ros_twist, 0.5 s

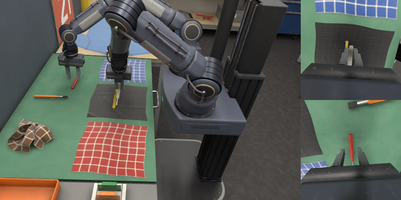R 606 -124 787, 0 0 -100, 100 -4 0, 35. L 378 -64 787, 2 -26 -97, -100 0 -2, 13. Base. Camera 294 875 1443, -6 -79 -61, -100 2 7

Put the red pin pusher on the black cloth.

right_twist: {linear: {x: 0.000, y: 0.000, z: -0.026}, angular: {x: 0.00, y: 0.00, z: 0.00}}
right_gripper: {position: 0.035}
left_twist: {linear: {x: -0.001, y: 0.000, z: -0.017}, angular: {x: 0.00, y: 0.02, z: 0.02}}
left_gripper: {position: 0.000}
cmd_vel: {linear: {x: 0.000, y: 0.000}, angular: {z: 0.000}}
